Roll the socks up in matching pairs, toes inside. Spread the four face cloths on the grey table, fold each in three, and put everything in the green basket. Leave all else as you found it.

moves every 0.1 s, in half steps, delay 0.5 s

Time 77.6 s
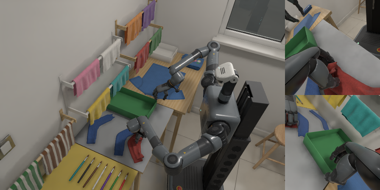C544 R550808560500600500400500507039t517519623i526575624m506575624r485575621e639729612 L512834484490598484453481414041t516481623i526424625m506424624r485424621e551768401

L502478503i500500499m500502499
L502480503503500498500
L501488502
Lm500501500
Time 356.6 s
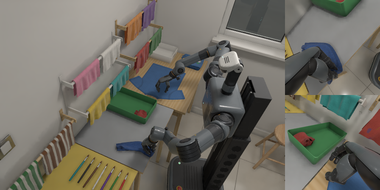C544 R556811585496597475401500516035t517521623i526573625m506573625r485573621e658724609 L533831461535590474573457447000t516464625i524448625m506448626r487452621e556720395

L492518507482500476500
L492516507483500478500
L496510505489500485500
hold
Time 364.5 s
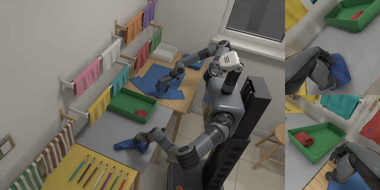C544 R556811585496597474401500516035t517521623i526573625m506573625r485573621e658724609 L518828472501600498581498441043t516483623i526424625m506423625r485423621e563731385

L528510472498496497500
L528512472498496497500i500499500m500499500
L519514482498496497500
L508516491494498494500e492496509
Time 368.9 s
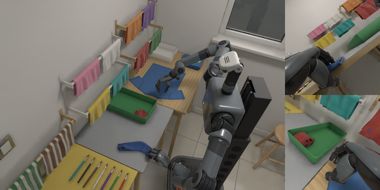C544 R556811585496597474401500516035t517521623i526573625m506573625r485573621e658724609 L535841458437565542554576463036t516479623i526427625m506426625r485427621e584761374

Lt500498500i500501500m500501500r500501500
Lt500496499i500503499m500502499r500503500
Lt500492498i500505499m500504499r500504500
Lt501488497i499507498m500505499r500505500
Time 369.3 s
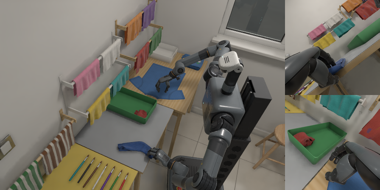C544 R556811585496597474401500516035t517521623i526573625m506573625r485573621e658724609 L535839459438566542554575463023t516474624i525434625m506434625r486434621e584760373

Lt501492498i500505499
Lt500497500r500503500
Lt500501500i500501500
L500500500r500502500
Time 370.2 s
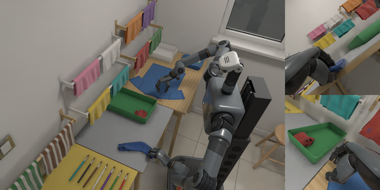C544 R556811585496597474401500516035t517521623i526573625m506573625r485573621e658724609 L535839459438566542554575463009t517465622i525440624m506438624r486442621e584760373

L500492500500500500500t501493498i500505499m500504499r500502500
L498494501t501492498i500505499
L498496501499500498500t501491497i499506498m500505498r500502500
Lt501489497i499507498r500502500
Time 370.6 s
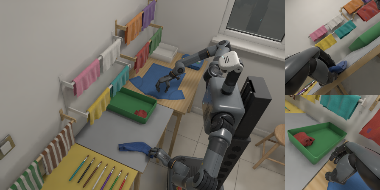C544 R556811585496597474401500516035t517521623i526573625m506573625r485573621e658724609 L535836459436563544552577464008t517464622i525441624m506439624r487443621e584759373

Lt501489496i499508497m500505498
Lt501488496m500505498
L500500500499500498500t502486495i499509497m500506498
L498498501492500491500t502485495
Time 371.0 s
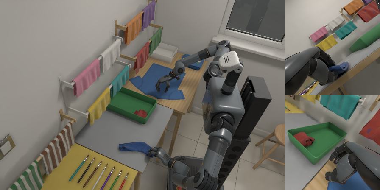C544 R556811585496597474401500516035t517521623i526573625m506573625r485573621e658724609 L535835459436564543553577464006t517463622i524442624m506440625r487445621e584758372

L498496501486500480500t502484494i499510496r500501500
L498492501483500475500t502483494i499511496m500507497
L497490502482500473500t502482493i499512495
L497490502482500473500t503481493m500508497r500501500
L498490504483500475500t503480492i499512495
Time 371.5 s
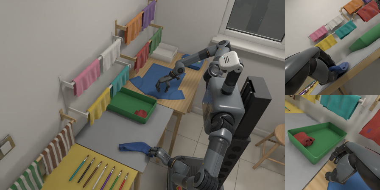C544 R556811585496597474401500516035t517521623i526573625m506573625r485573621e658724609 L534835459440569541557573461005t517463622i524443624m506441625r487446621e585756372

L498488504482500476500t503479491i499513495m500508497
L497486502482500476500t503477491m500508497r500501500
L497488502482500473500t503476490i499514494m500509496
L497490502483500475500t503475489i499514494
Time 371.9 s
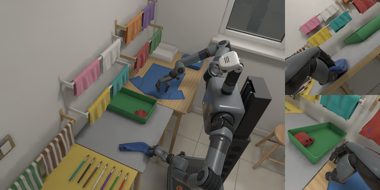C544 R556811585496597474401500516035t517521623i526573625m506573625r485573621e658724609 L534834459455584530570554453004t517463623i524443624m506441624r487447621e586748370

L497490502483500475500t504474488i499515494m500510496r500502499
L495490503482500473500t504473488i499516494e475468512
L496492505480500474500t504472487i499516493
L497494502482500476500t504471486i499517493m500510496r500501500
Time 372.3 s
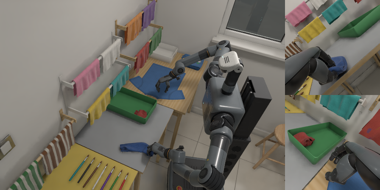C544 R556811585496597474401500516035t517521623i526573625m506573625r485573621e658724609 L534831460473595518578532447004t517463623i524444624m506442624r487447621e586742369

L497496502480500474500t504469485i499517492m500511495r500501500
L497496502480500474500i499517492
L497498502482500473500
L498502504482498473500t505468485r500501500
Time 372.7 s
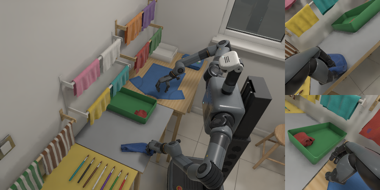C544 R556811585496597474401500516035t517521623i526573625m506573625r485573621e658723609 L534830460492600505582509444003t517463623i524445624m506442624r487448621e581736372

L496502505480498474500
L493502504480500474500
L493502504483500475500m500511496e455472549
L495504503483500475500i499517493
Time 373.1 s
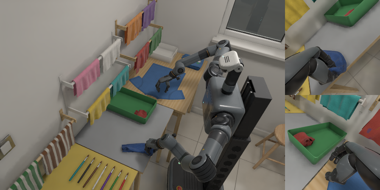C544 R556811585496597474401500516035t517521623i526573625m506573625r485573621e658723609 L534829460512599492582485444003t516464623i524445624m506443624r487448621e573730377

L493504504480500474500
L494504506480500474500r500501500
L493508508483500475500t505467484i499518492r500502500
L491510508483500475500
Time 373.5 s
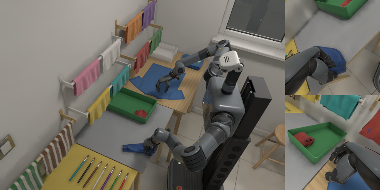C544 R556811585496597474401500516035t517521623i526573625m506573625r485573621e658724609 L533830460529594481578465447003t516464623i524445624m506443624r487449621e563724386

L491512508480500474500
L492514509482500476500t505466484
L490516510483500475500m500511496
L487516510484500477500
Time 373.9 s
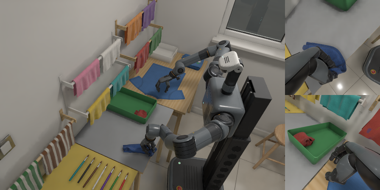C544 R556811585496597474401500516035t517521623i526573625m506573625r485573621e658724609 L532831461546583469569445453003t516464623i524446624m506444624r487449622e554722397

L492512507489500485500
L499504503497500495500r500501499
Lt505465483m500510495
hold
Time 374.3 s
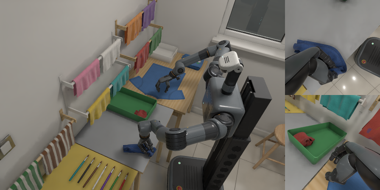C544 R556811585496597474401500516035t517521623i526573625m506573625r485573621e658724609 L530834463562566458555425463003t516465624i524447624m506445624r487450622e547726409

hold
hold
hold
L497498499506500510500e506484490
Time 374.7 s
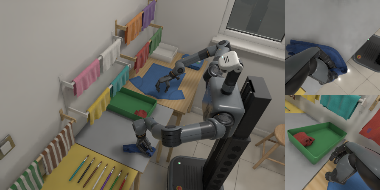C544 R556811585496597474401500516035t517521623i526573625m506573625r485573621e658724609 L530834463565562456551421465002t516465624i524447624m506445624r487451621e545729414

L496496500515500521500t505465484
L497494502518500527500t504472489i499512495m500507497r500499500
L497494502518500527500t502487496i500503498m500502499r500495500
L497494502520500526500t501498499i500497500m500498500r499492500
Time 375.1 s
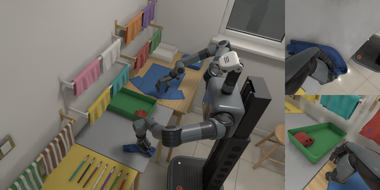C544 R556811585496597474401500516035t517521623i526573625m506573625r485573621e658724609 L530834463565562456551421465002t516465624i524447624m506446624r487451621e545729414

L497496502518500524500t501499500i500496501m500498500r499492500
L497498502518500524500i500496501m500498500r499494500
L498498501518500527500t500501500i500496500m500497500r500496500
L499498503516500523500t500502499i500495499m500496499r500497500
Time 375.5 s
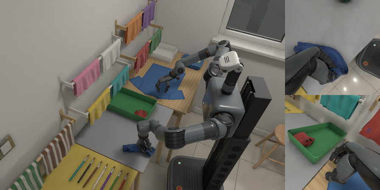C544 R556811585496597474401500516035t517521623i526573625m506573625r485573621e658724609 L528834464552578464564437457003t516465624i524446624m506444625r487449621e549724406

L498500504516500520500t500501499i500498499m500498499r500499500
L495500503516500520500t500505499i500496500m500496500r500496500
L494500501514500520500t500504500
L497500502514500520500t500506500i500495500m500495500r499494500
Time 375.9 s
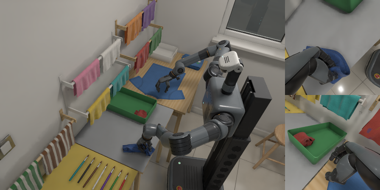C544 R556811585496597474401500516035t517521623i526573625m506573625r485573621e658724609 L527833465535590475575457449009t517466624i525441625m506440625r486441621e554724397

L497500502514500520500i500497500m500497500e523524473
L497500502515500521500t500505500i500495500m500495500r499494500
L497500502514500520500
L498502501509500511500
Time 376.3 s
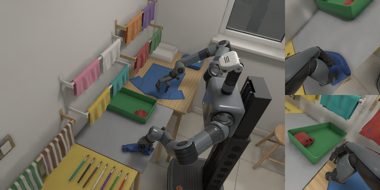C544 R556811585496597474401500516035t517521623i526573625m506573625r485573621e658724609 L525834466520597486580475445017t517470623i525436624m506436624r486437621e559729389

hold
hold
hold
hold
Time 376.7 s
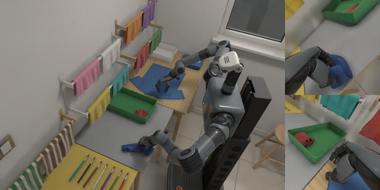C544 R556811585496597474401500516035t517521623i526573625m506573625r485573621e658724609 L524834467504600497583495444028t517475623i526431624m506431625r485430621e565735383

L503484501502496503500t500503500i500497500m500497500r500497500
L504470500505492509500
L508472498505490509500t500507500i501494500m500494500r499494500
L511482496504492507500t500503500i500498500m500498500r500498500
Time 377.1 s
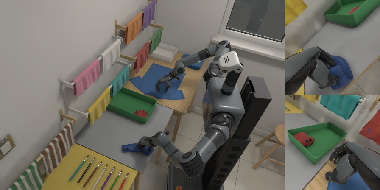C544 R556811585496597474401500516035t517521623i526573625m506573625r485573621e658724609 L524834467504600497583495444029t517476623i526431625m506430625r485430621e565736382

L517490490503494505500t500505500i500496500m500496500r500496500
L528498484502498499500m500498500r500498500
L531500482t500504500i500496500m500497500r500497500
L529500483498500497500m500498500
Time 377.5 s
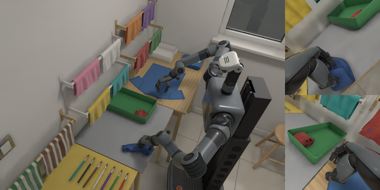C544 R556811585496597474401500516035t517521623i526573625m506573625r485573621e658724609 L525829467499600500585501448035t517479623i526427625m506427625r485427621e568735380

L517506490496500493500m500498500r500498500
L505512497493500488500i500499500e484490512
L500520500492500486500m500499500e473490518
L499526498490500487500t500501500i500499500m500499500r500499500
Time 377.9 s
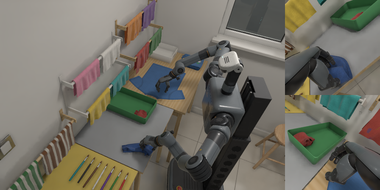C544 R556811585496597474401500516035t517521623i526573625m506573625r485573621e658724609 L530828464498600501586502450043t517483623i526423625m506423625r485423621e574735376

L502526499490500487500
L502522499494500490500
L507516496502500503500
L514514492511500519500m500499500
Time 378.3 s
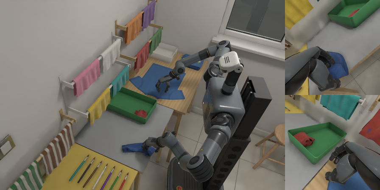C544 R556811585496597474401500516035t517521623i526573625m506573625r485573621e658724609 L533830463506600497586494450047t517485623i526422625m506421625r485421621e572733378

L519514489516500523500
L522514487517500525500
L518514487517500525500m500500501
L515514489517500525500
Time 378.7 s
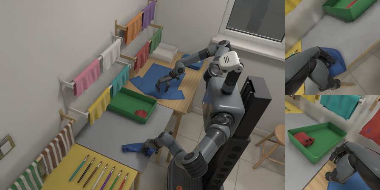C544 R556811585496597474401500516035t517521623i526573625m506573625r485573621e658724609 L533835462507600495586491450048t516485623i526421625m506421624r485421621e569735380

L512516493517500525500m500501501
L509516495516500523500m500502501
L504516495516500523500e510524497
L504518495514500524500i500501500m500504500
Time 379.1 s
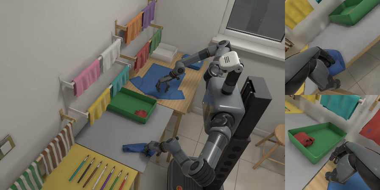C544 R556811585496597474401500516035t517521623i526573625m506573625r485573621e658724609 L536837461487599507586515450049t516486623i527421625m506419624r485421621e578742373

L505518497514500524500m500504500
L505518497516500523500m500505500
L504518495516500523500
L502516496516500523500
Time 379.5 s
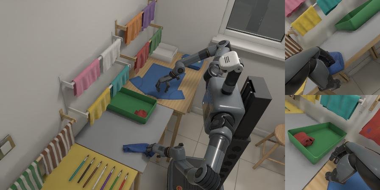C544 R556811585496597474401500516035t517521623i526573625m506573625r485573621e658724609 L537839460468593518580537453050t516486623i527421625m506418625r484421621e583747371

L503516498516500523500m500506499
L503516498514500524500
L503514498514500524500m500507499
L503510498515500521500t500497500i500503500m500503499r500503500
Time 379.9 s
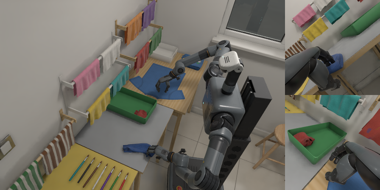C544 R556811585496597474401500516035t517521623i526573625m506573625r485573621e658724609 L537841460452584527572555458050t516486623i526421625m506418625r484421621e584754372

L502506499510500513500i500502500r500505500
L500500500t501488499i500506499m500504499
L498494501500500500500t500497500i500504500m500501500r500503500
L497490502500500500500t500495500i499507500m500500501r501507500
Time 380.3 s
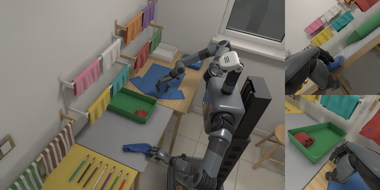C544 R556811585496597474401500516035t517521623i526573625m506573625r485573621e658724609 L537842460436567537558574466049t516486623i526421625m506419625r485421621e584763374

L495486503i499510501r500505500
L495484503501500502500t500498501i500504500m500499500r500505500
Lt500498501i500505500r500505500
Lt500497501i500503500
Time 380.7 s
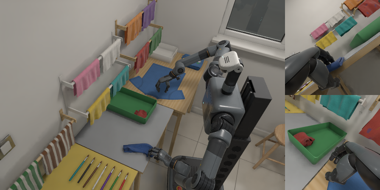C544 R556811585496597474401500516035t517521623i526573625m506573625r485573621e658724609 L537841461433564538555577468039t517478623i526425624m506421624r485425621e584765375

Lt500496500
L500500500t500497499i500502499m500501500r500499500
L500498500t501485496i499508497m500506499r500499500
L500492500t503474491i499515495m500510498e495490499
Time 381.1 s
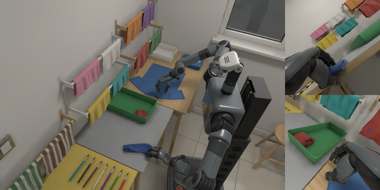C544 R556811585496597474401500516035t517521623i526573625m506573625r485573621e658724609 L536839461433563539555577468035t517477624i525431625m506420625r485431621e584764375

L500486500t503470488i499517494m500511498r500501500
L498484501i499513495m500508498r500502500
L500486500t503481492i499514495m500506499r500503500
L499490498i499515495r500503500
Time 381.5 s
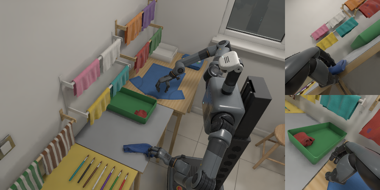C544 R556811585496597474401500516035t517521623i526573625m506573625r485573621e658724609 L536839461433563539555577468021t517468622i525438623m506422624r486433621e584764375

L500492500499500498500t503481492i499516495m500504500r500503500
L498494501t503481491i498518494m500505499r500503500
L498496501t504480491i498519493m500506499r500503500
L500498500i498520493r500503500
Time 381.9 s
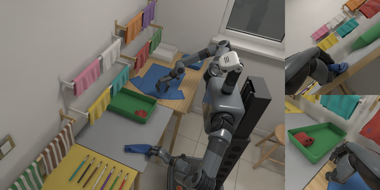C544 R556811585496597474401500516035t517521623i526573625m506573625r485573621e658724609 L536836461433563539555577468006t517457619i525440623m506431622r486435621e584762374

Lt504479490
Lt504478489i498521492m500506498r500503500
L500500500499500498500t504477489
L498498501493500488500
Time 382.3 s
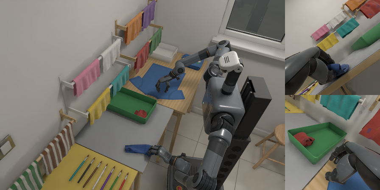C544 R556811585496597474401500516035t517521623i526573625m506573625r485573621e658724609 L535835461433564538555577468004t516457620i525440624m506433623r486438621e584760373

L497496502487498478500i498521491m500506498
L497494502487496473500r500501500
L498492501486496471500t505476488
L498492501486498471500r500501500
L497492502487498473500
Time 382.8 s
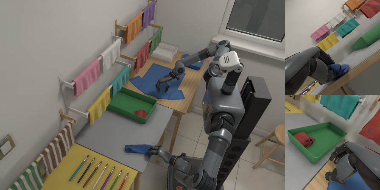C544 R556811585496597474401500516035t517521623i526573625m506573625r485573621e658724609 L535835461436567537558574466004t516457621i525440625m506434623r486441621e584759373

L497490502485498474500i498522491
L497490502485496474500r500501500
L497490502486496471500m500506498
L497490502486498471500e486470504
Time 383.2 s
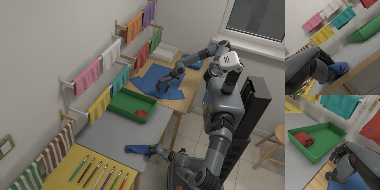C544 R556811585496597474401500516035t517521623i526573625m506573625r485573621e658724609 L535834461451583527573556461003t516458621i525441625m506435623r486442621e585752371

L497488502485498474500e479468508
L497488502484496472500t505474487e479472508
Re502506499 L497488502486496471500e476476511
Re500500500 L497490502486496471500
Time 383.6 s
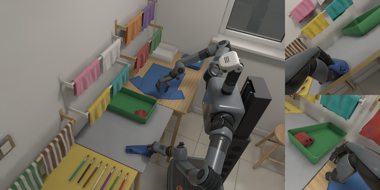C544 R556811585496597474401500516035t517521623i526573625m506573625r485573621e658724609 L535832461470594517584535458003t516458621i525441625m506435623r487443621e584746370

L496488500484496472500i498522491r500501500
L497488502485498474500m500506498
L498492501491498484500
hold
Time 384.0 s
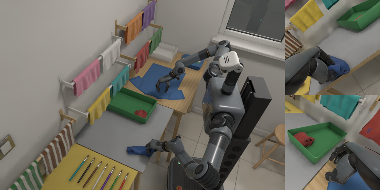C544 R556811585496597474401500516035t517521623i526573625m506573625r485573621e659724609 L535830461490599506590512458003t516458621i525441625m506435623r487443621e580740372

L502500499499500498500
hold
hold
hold
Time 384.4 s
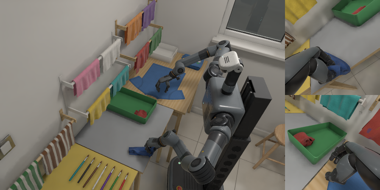C544 R556811585496597474401500516035t517521623i526573625m506573625r485573621e658724609 L535828461508600496591492459003t515458621i524442625m506436623r487444621e575735375

L497500502494498490500
L495502503489498476500
L493502504488498472500
L493502504487498470500
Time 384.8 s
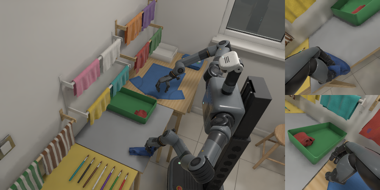C544 R556811585496597474401500516035t517521623i526573625m506573625r485573621e658724609 L535828461508600496591491459003t515458621i524442625m506436623r487444621e574735376

L493502504487498470500t506473487
L493502504487498473500
L493504504487498473500
L491506505487498470500m500506498r500501500
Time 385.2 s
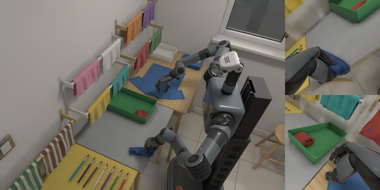C544 R556811585496597474401500516035t517521623i526573625m506573625r485573621e658724609 L534828462525596490589473462003t515458621i524442625m506436623r487444621e569733379

L490508506487498470500i498522490e462494543
L490510506488498472500e463498547
L487514505488496472500
L485516506488496472500
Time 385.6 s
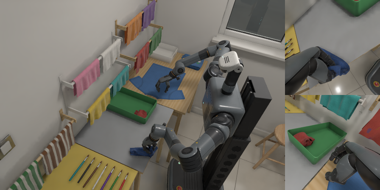C544 R556811585496597475401500516035t517521623i526573625m506573625r485573621e658724609 L534829462542589482582454466003t515458622i524442625m506436623r487444621e561730387

L483520507488498472500
L484520509489498474500
L491512505494498485500
L498504501t507472486m500505499
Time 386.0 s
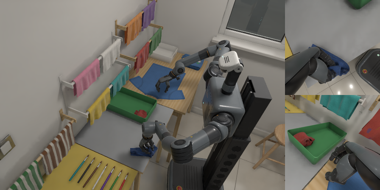C544 R556811585496597474401500516035t517521623i526573625m506573625r485573621e658723609 L532831463561575476570434473003t514459622i524442625m506436623r487445621e553731397

hold
hold
L497502499504500511500m500505498r500501500
L496500500510500525500t506474488i498521492m500504499
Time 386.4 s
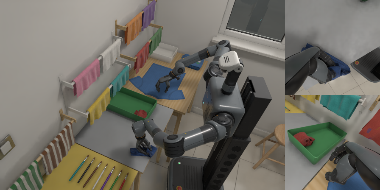C544 R556811585496597474401500516035t517521623i526573625m506573625r485573621e658723609 L529833465574561473558421479002t514459622i524443625m506438622r487445621e547736406

L497496499512500528500t505479491i499517493m500502499
L497496499512500528500t505481492i499516494
L496496500512500528500t504486495i499512496m500503500r500499500
L496496500512500528500t503497499i500504498m500504501r500497500e521488469
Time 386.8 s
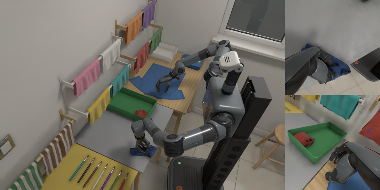C544 R556811585496597474401500516035t517521623i526573625m506573625r485573621e658724609 L529834465570566474563425478002t514459622i524443625m506438623r487445621e548735405

L497496502510500529500t502505501i500499499r500496500
L497496502510500529500t502507501i500497499m500503500r500495500
L498498501511500526500t502508501i501495499m500501500r500495500
L498500501510500522500r500497500
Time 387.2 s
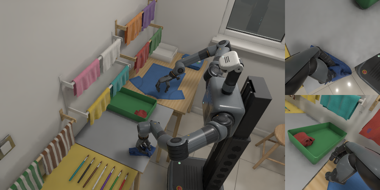C544 R556811585496597474401500516035t517521623i526573625m506573625r485573621e658724609 L527833465556580479575440473003t514460622i524443626m506437623r487445621e552733398

L495500503509500520500t501508500i501494500m500496500r500495500
L494500501508500521500t500502500i500498501m500497500r500497500
L495500503509500523500t500505500i500495501m500493500r499494500
L497500502509500523500t500501500i500498500m500497500r500497500
